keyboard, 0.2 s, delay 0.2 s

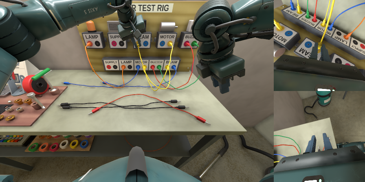R 273 183 242, 58 82 0, 0 1 -100, 24. L 4 124 532, 28 77 57, -94 34 0, 11. Base. Head 0 40. Camera 334, 0 64 77, 100 0 0

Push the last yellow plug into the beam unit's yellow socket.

L> w1 x11
